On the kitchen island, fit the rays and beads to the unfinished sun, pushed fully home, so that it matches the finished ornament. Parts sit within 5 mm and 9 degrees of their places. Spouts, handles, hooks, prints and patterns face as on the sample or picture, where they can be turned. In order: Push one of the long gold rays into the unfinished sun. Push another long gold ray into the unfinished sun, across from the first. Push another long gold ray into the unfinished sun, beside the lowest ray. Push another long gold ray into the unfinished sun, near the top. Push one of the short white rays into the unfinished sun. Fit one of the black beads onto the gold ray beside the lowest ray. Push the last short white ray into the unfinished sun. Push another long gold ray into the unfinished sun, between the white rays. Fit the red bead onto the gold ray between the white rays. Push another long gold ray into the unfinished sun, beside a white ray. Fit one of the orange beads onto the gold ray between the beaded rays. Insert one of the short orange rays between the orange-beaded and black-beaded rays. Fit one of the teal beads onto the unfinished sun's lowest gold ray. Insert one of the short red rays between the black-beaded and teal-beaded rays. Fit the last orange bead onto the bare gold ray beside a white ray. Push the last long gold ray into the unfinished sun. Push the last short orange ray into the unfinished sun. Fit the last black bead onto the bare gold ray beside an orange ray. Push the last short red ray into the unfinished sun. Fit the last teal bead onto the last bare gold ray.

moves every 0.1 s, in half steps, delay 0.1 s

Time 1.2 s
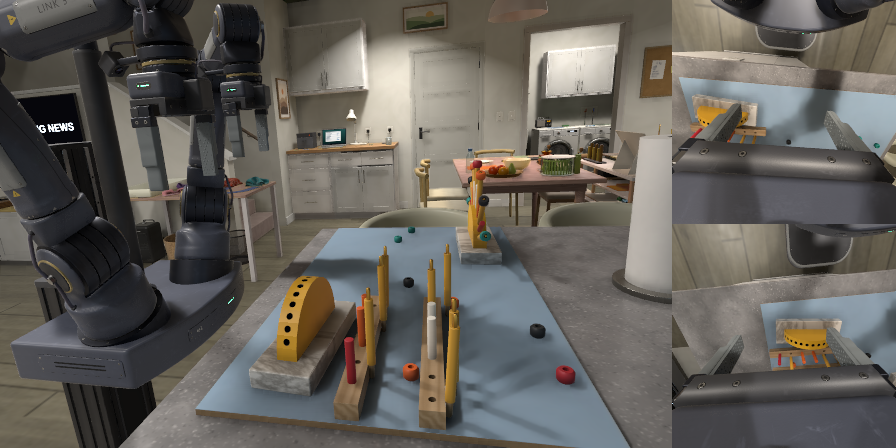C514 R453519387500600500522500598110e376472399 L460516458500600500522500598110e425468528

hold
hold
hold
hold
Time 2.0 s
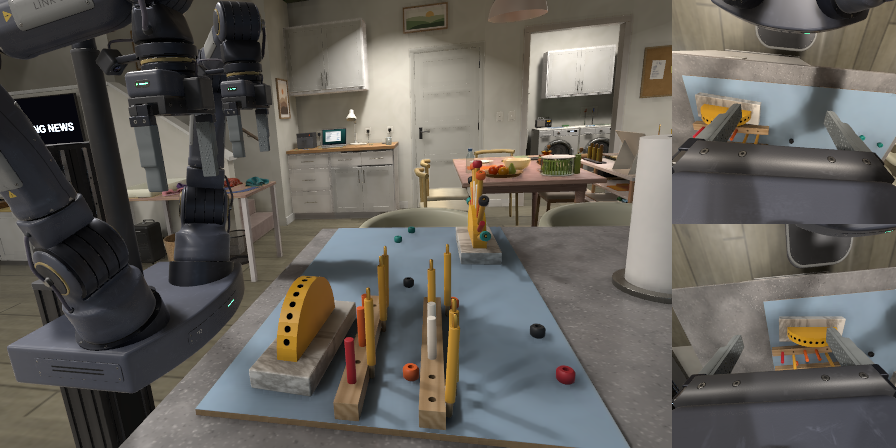C514 R454518384500600500521500598110e377472395 L461516455500600500521500598110e426468524

L524518486500500500460
L544530472499500498460
L558538464498500496500
L566546457499502494460
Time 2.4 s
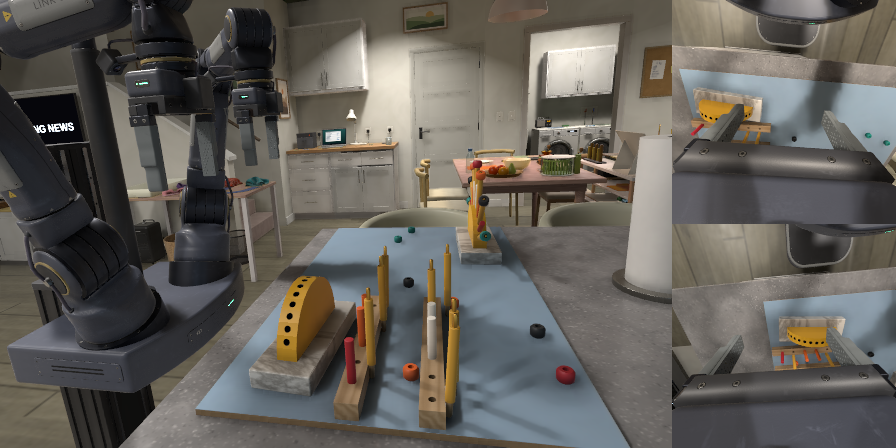C514 R454518384500600500521500598110e377472395 L468521451500600500521500598096e428469520

L572552452498502492460
L573552450497500493460
L574552447497500493470
L575550449498502492500
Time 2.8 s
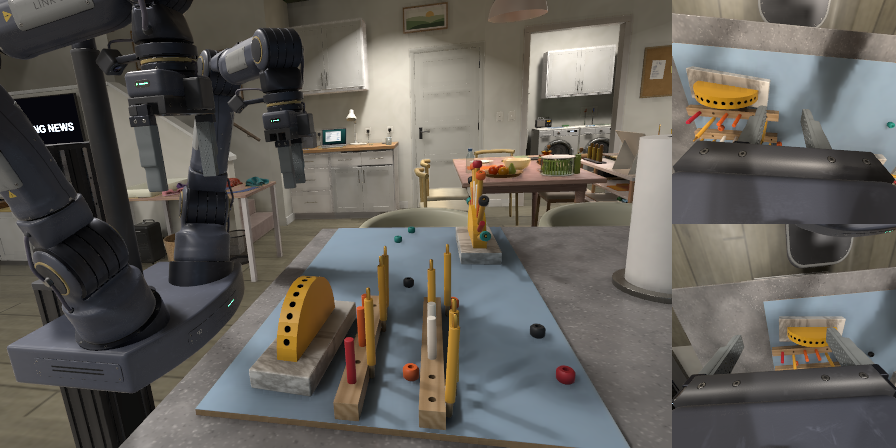C514 R454518384500600500521500598110e377472395 L484532440505600499522500598038e436471507

L578548450498502492500
L581544452497502493500
L583540456497500493500
L583538460497500493500
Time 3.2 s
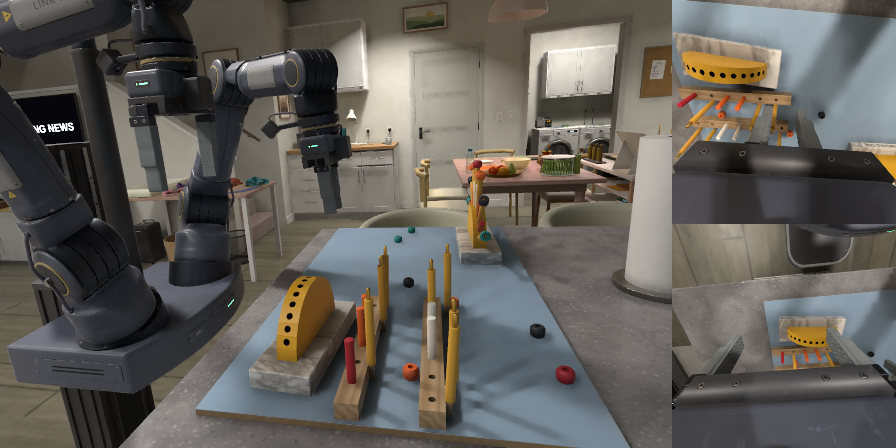C514 R454518384500600500521500598110e377472395 L501542428509600498523500597030e446479493

L578536467497502493500
L568536474
L551534482
L529528491499500498500
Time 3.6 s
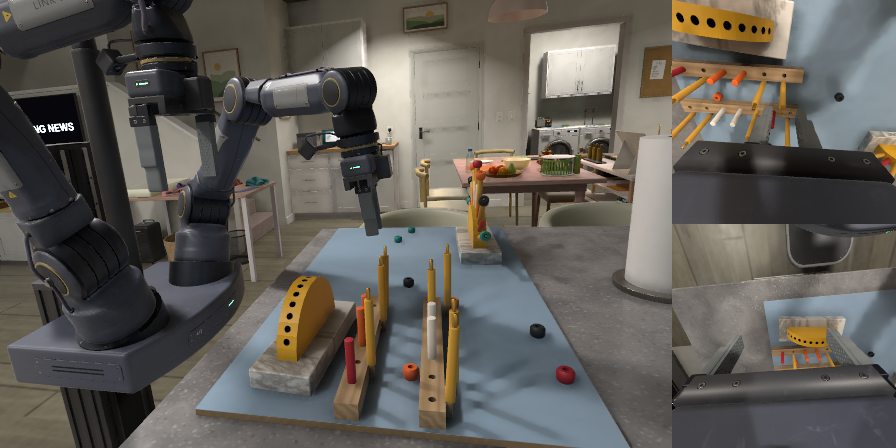C514 R454518384500600500521500598110e377472395 L516549422513599496524500597030e456490483

L512522497
L501512502
L499504503
hold
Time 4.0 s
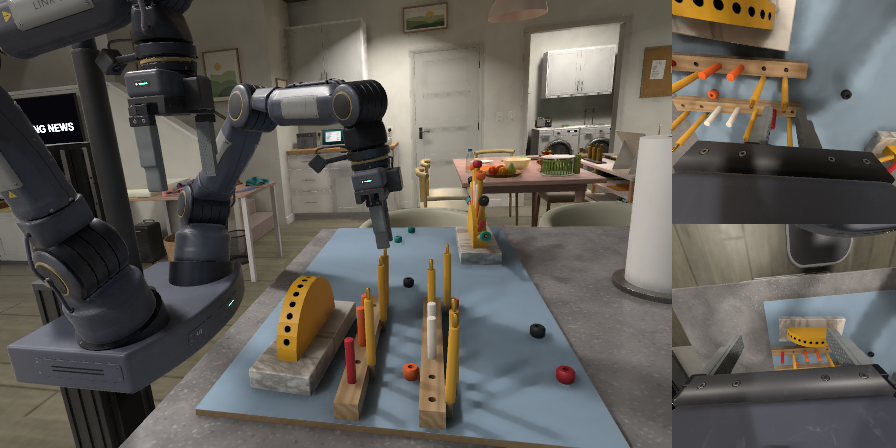C514 R454518384500600500521500598110e377472395 L520555420513599496524500597030e459493480

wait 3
L497496504
L495496504
hold
hold
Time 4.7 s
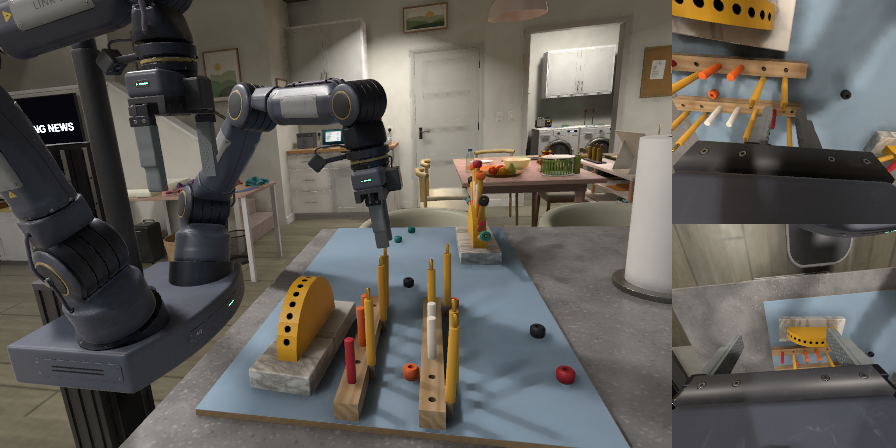C514 R454518384500600500521500598110e377472395 L520554420513599496524501597030e459493481

hold
L501520502502500499500
L501542502
L501552502
L500548504
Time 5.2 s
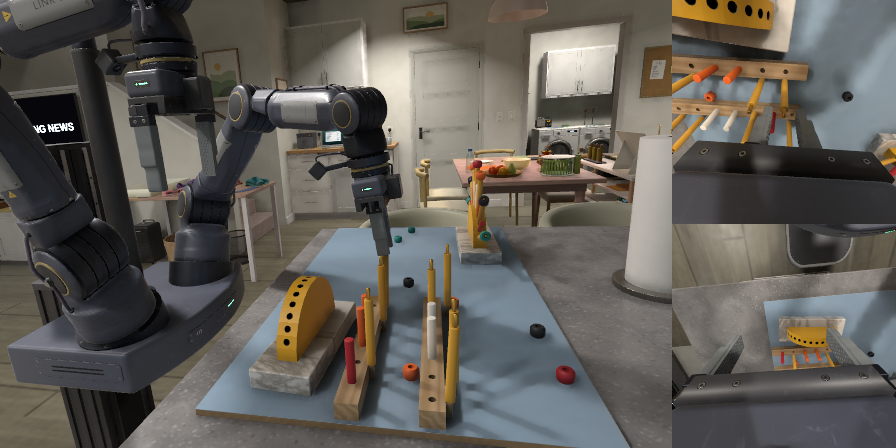C514 R454518384500600500521500598110e377472395 L520559420514599497524500597030e459494480

L499538503
L499524503
L498508501
hold
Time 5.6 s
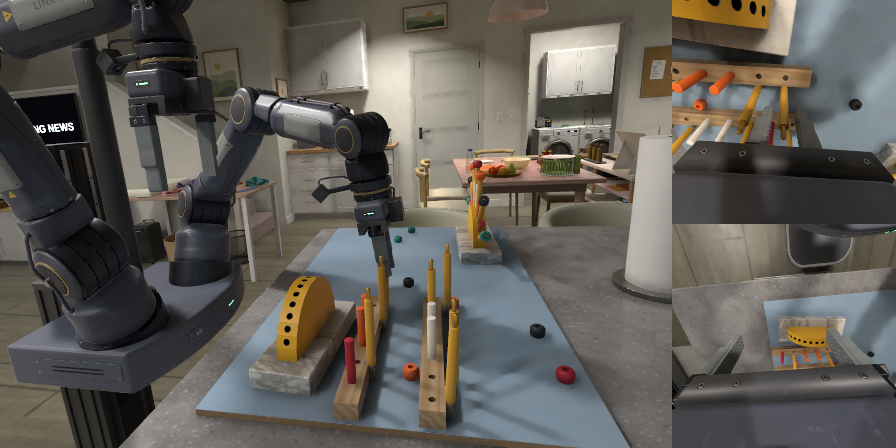C514 R454518384500600500521500598110e377472395 L520568420514599497524500597030e460495479

hold
hold
R499498503500500500460 L499498503499500498470
R499498503500500500460
R497498504500500500460 L497498504500500500500
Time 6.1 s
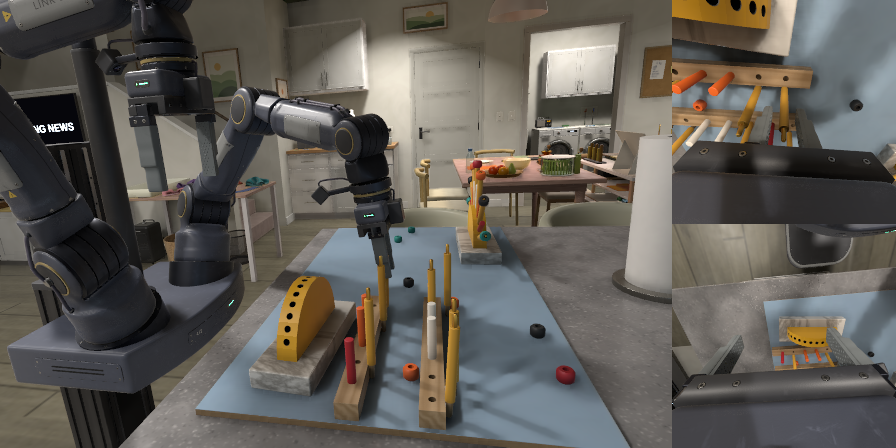C514 R454518384500600500521500598110e377472395 L520568420514599497524500597030e460495479

R497498504500500500460
R499500503500500500460
R499500503500500500460
R496498502500500500466
